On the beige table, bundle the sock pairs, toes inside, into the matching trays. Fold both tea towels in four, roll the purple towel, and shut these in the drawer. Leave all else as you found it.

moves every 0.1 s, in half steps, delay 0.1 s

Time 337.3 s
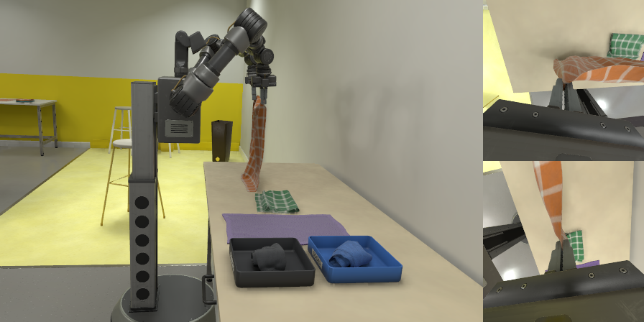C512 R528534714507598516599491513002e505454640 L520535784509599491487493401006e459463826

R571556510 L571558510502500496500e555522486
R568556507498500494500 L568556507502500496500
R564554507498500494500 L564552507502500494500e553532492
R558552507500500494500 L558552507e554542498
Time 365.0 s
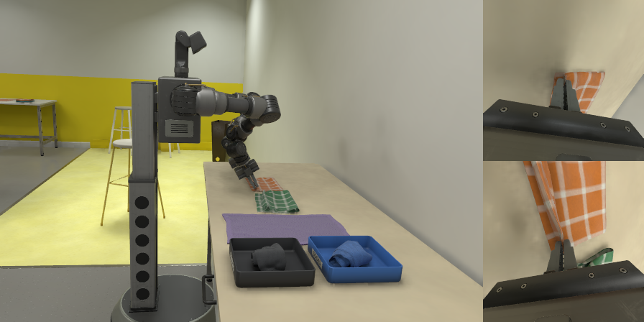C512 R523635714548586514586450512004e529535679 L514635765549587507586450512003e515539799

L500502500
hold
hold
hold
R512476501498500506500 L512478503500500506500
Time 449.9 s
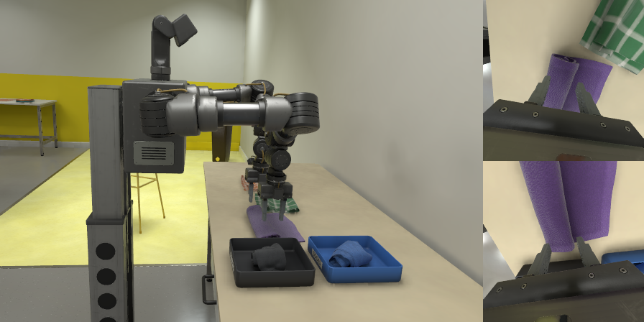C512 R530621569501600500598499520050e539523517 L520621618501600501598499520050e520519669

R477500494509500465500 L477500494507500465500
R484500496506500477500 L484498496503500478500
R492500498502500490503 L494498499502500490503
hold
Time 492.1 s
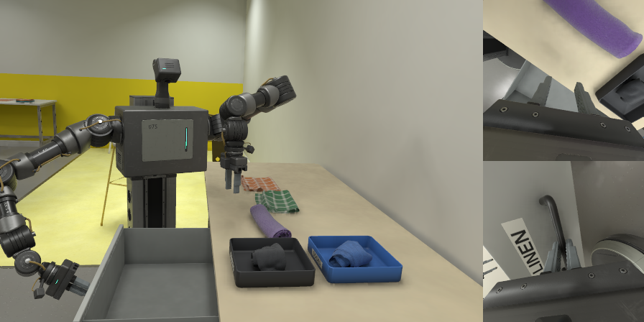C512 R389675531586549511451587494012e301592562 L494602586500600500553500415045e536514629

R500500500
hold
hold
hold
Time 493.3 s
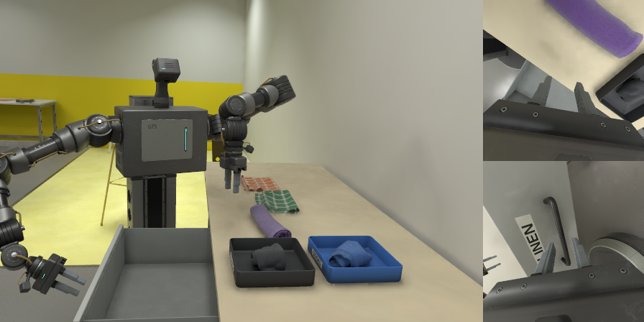C512 R378669530586550510450587494033e296587565 L494602586500600500553500415045e536514629

R500498500
hold
hold
hold
hold
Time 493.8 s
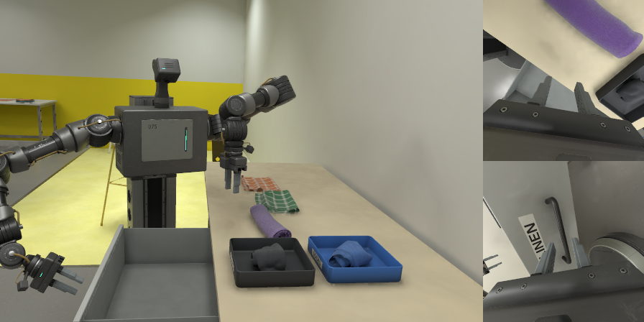C512 R378669529586550511451587494033e295586565 L494602586500600500553500415045e536514629

R487478503494490503500 L508504502500492500503
R476456503486478509503 L516508504500484500506
R468434501481470510500 L522510505500478500500
R471428503481468510505 L522510505500478500503
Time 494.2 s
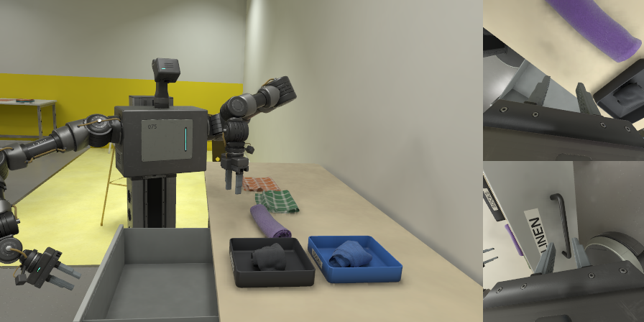C512 R375663530583553515449584484033e294582565 L496603587500600500559500419051e537514629

R474422502481468510500 L522510505500478500500
R479422502481468510500 L521508504500478500503
R483428502481468510500 L521508504500478500500
R487436503481468510503 L521510504500478500503
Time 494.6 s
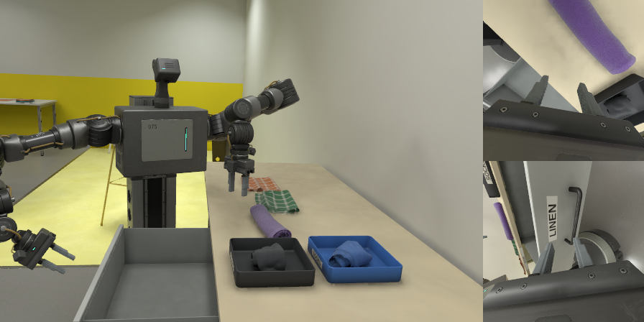C512 R370649530575562524449577463038e292573565 L500604588500600500570500429057e540516631

R492446503481470510500 L522510505500478500500
R495452502482470509500 L521510504500478500504
R498456504484470510500 L521510504500478500500
R500456500483468511500e518474478 L521510504500478500503e512502511
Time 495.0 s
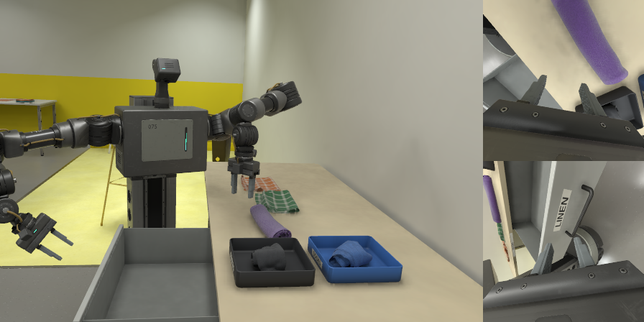C512 R368638531565569530454568443041e293567563 L504607588500600500580500440064e542519633

R502458501481468510500 L521510504500478500500
R504458500481468510503 L521508504500478500503
R504460502483470511500 L521510507500478500500
R504458500484470510500 L522508505500478500504
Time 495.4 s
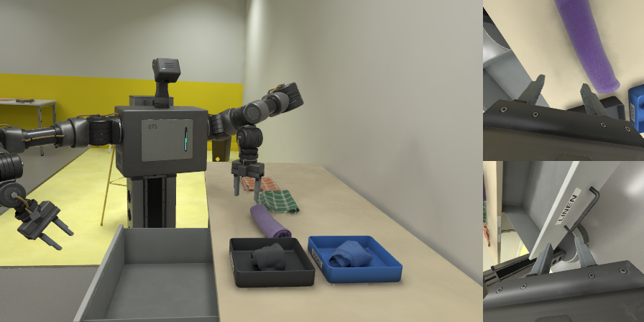C512 R369630531553578533463557427044e296563559 L508608589500600500588500453070e545520634

R507460499482470509500e522468480 L522510505500478500500
R510462498481470510500e523460478 L521510504500478500503
R512464499481470510500e524460479 L521510504500478500500
R513462500481470510500e528456481 L521510504500478500503
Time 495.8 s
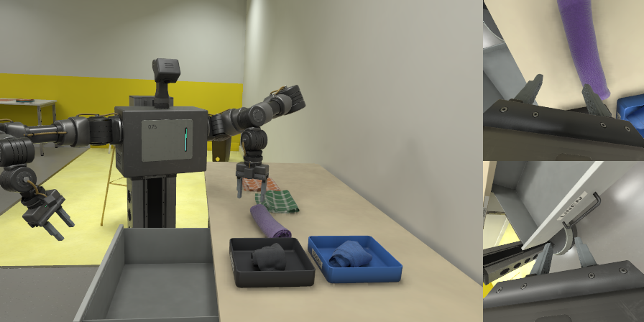C512 R370623531541585532475545414044e300557555 L512610590500600500594500466077e547522636

R514464498482470509500e530456482 L521510504500478500500e506496510
R517466498481470510503e532454481 L520510506500478500503e502488510
R519470498483470511500e534454482 L521508504500478500500e503490511
R521470498481470510500e536454483 L521508504500478500504
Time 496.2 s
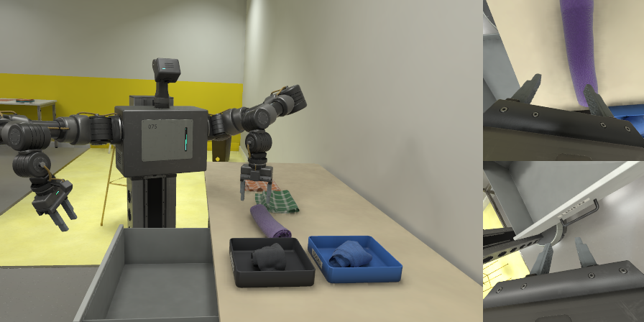C512 R373616530529591528491532406047e306549551 L516612591500600500598500481083e549522638

R524472497482470509500e540450484 L522510505500478500500
R528474499482470509500e540446487 L522510505500478500503
R530476498483470511500e546446485 L521510504500478500500
R531478496481470510500e547448488 L521508504500478500503
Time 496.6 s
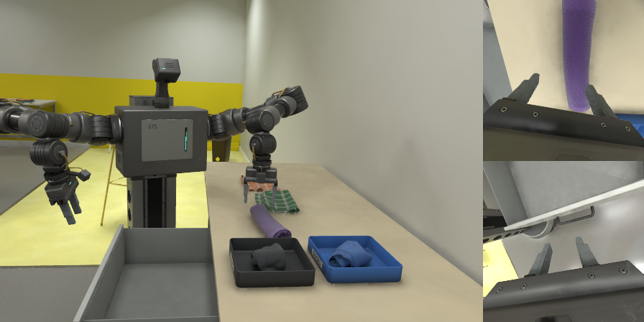C512 R378611530518596522509520403047e313539548 L520614592500600500600500496090e550523640

R534480495481470510500e550446490 L521508504500478500500
R538484497482472509503e553444494 L521510507500478500504
R542486497482470509500e560444493 L520510506500478500500
R545488496482470509500e564448495 L521510504500478500503
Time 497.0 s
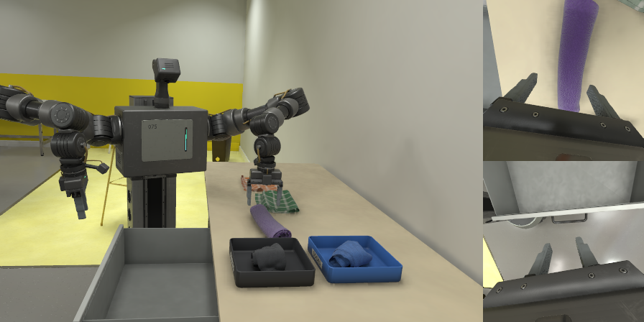C512 R385607529508599512527509404050e323529546 L524616592500600500599500511097e552525642

R549492496481470510500e567456492 L521510504500478500500
R547496495482474509500e564468493 L521510504501480498500
R532496499488482505500e541482494 L514506503501486498500
R513498500
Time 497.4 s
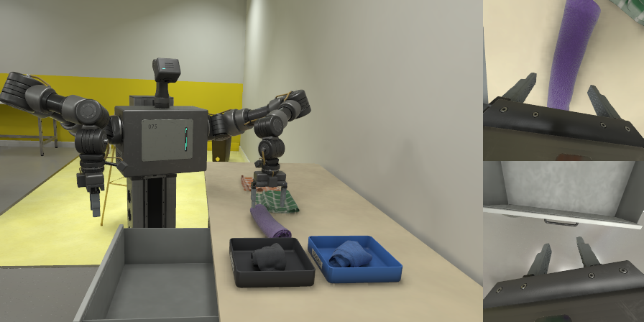C512 R394606528500600501545500411050e336520545 L528618593500600500597500525100e554526644

R500500500
hold
hold
L500500500
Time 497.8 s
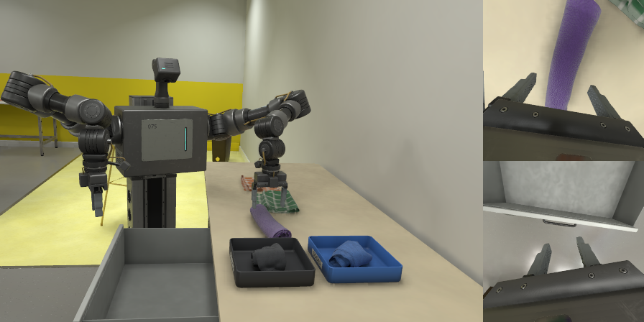C512 R394606528500600500546500411050e338519545 L528618593500600500597500526100e554527644

L500504500499500502497
L500530500
L500558500
L502572501
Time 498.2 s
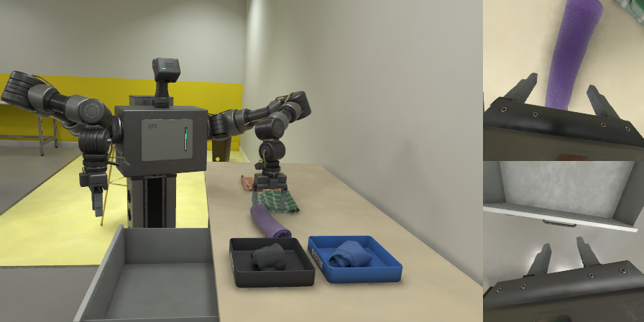C512 R394606528500600500546500411050e338519545 L528622593500600500597500526097e555528644

L501564498500500500497
L501554498
L500544500
L499538502
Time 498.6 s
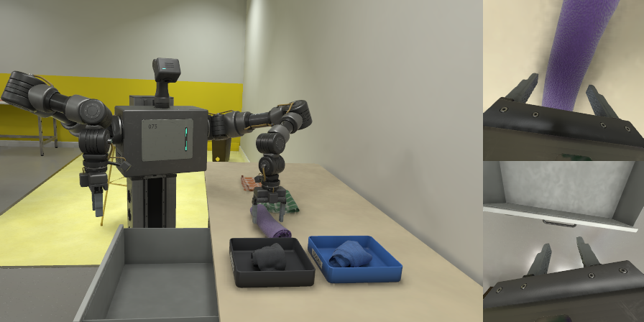C512 R394606528500600500546500411050e337519545 L529634593500600500596500526094e556536640

L500530500e497512492
L500518500e497504494
L500506500498500499497
L500500500498500499497
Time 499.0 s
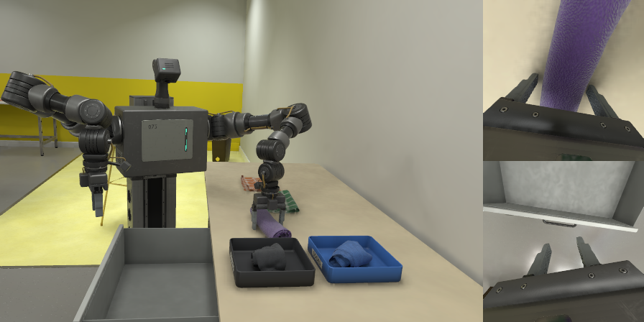C512 R394606528500600500546500411050e337519545 L529639593500600500597500526094e556540639

hold
L500498500500500500497
hold
L499500502500500500497
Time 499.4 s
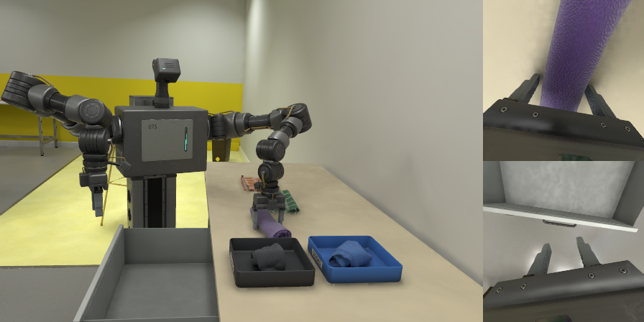C512 R394606528500600500546500411050e337519545 L529639593500600500596500526088e556540639

L499500502
L500500500500500500497
hold
L500500500
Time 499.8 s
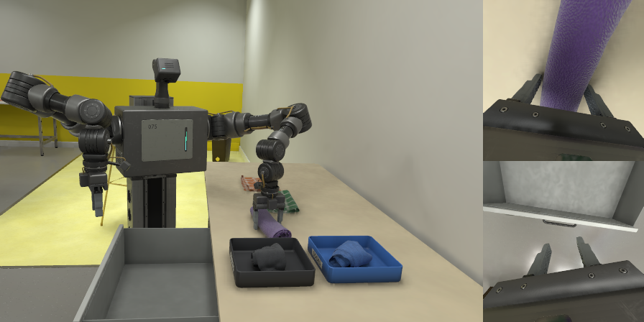C512 R394606528500600500546500411050e337519545 L529639593500600500597500526082e556540639

hold
L501500503500500500497
hold
L500500500500500500497
hold
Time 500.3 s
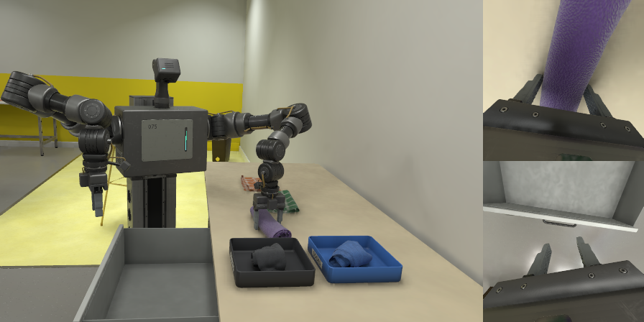C512 R394606528500600500546500411050e337519545 L529639593500600500597500526079e556540639

L500500500500500500497
hold
L500500500500500500497
hold
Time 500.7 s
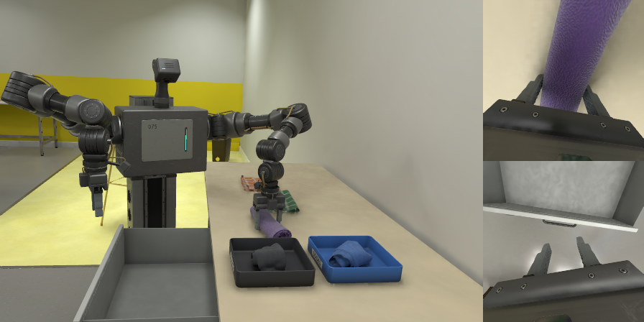C512 R394606528500600500546500411050e337519545 L529639593500600500597500526073e556540639

L500498500500500500497
hold
L500500500500500500497
hold
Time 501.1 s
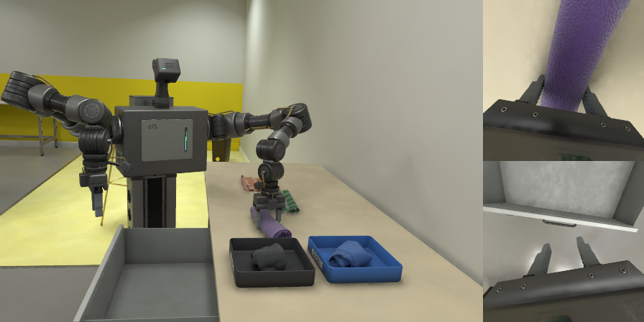C512 R394606528500600500546500411050e337519545 L529639593500600500597500526067e556540639

L500500500500500500497
hold
L500500500500500500497
hold
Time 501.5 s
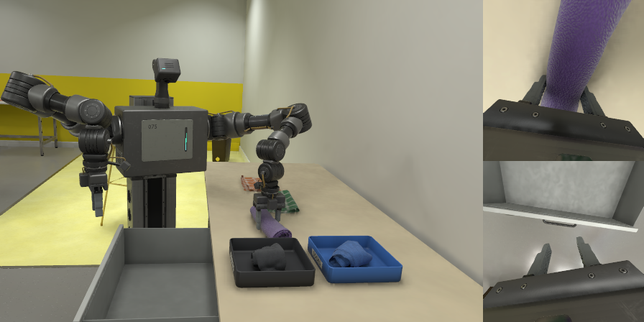C512 R394606528500600500546500411050e337519545 L529639593500600500597500526061e556540639

L500500500500500500497
hold
hold
hold
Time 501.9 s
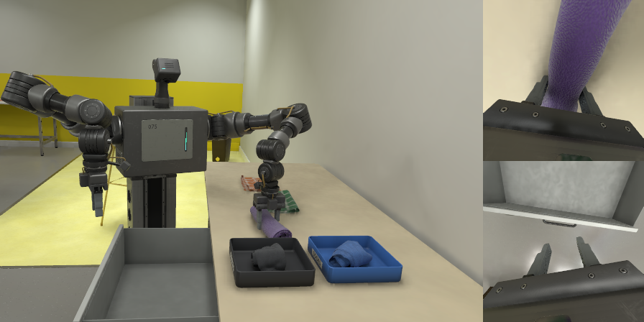C512 R394606528500600500546500411050e337519545 L529639593500600500597500526055e556540639

L499500502500500500497
hold
L500500500500500500497
hold
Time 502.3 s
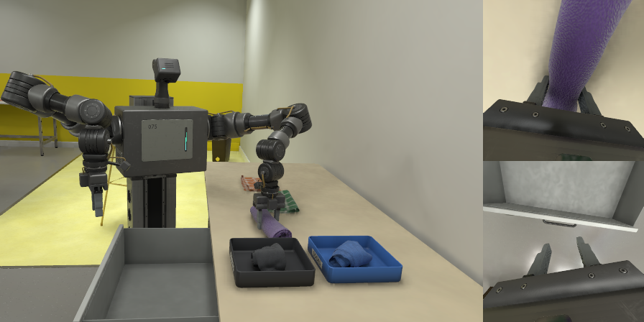C512 R394606528500600500546500411050e337519545 L529639593500600500597500526049e556540639

L500500500500500500497
hold
L500500500500500500497
hold
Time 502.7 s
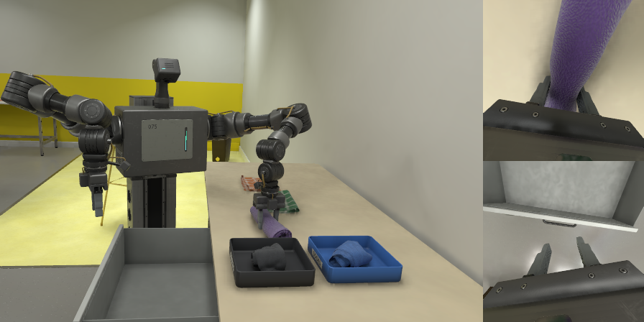C512 R394606528500600500546500411050e337519545 L529639593500600500597500526044e556540639

hold
hold
L500500500500500500497
hold
L500500500500500500497
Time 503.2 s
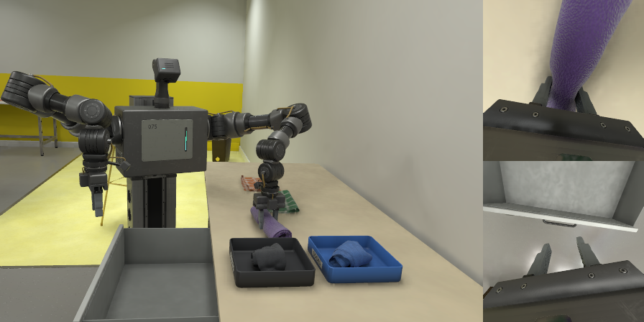C512 R394606528500600500546500411050e337519545 L529639593500600500597500526041e556540639

hold
L500500500500500500497
hold
L500500500500500500497
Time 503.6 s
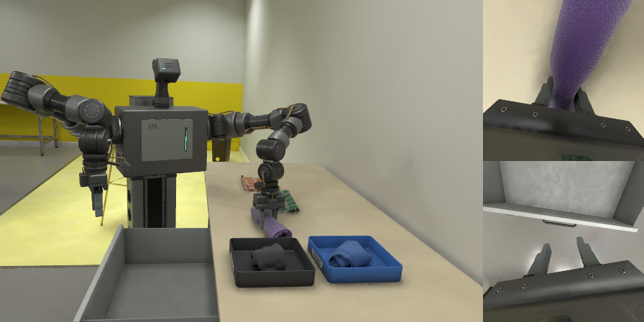C512 R394606528500600500546500411050e337519545 L529639593500600500597500526036e556540639

hold
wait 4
L502502501500500500497
hold
L500500500500500500497
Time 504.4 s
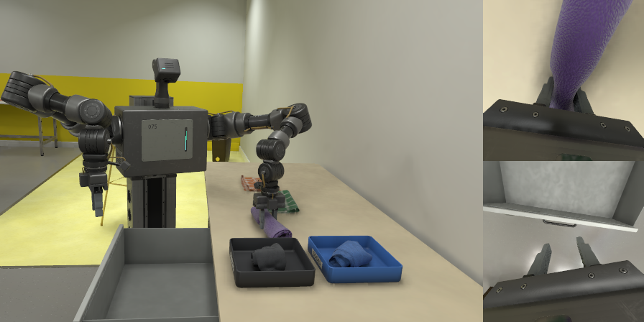C512 R394606528500600500546500411050e337519545 L529639593500600500597500526032e556540639

L500500500
L500500500501500498497
hold
L500500500500500500497
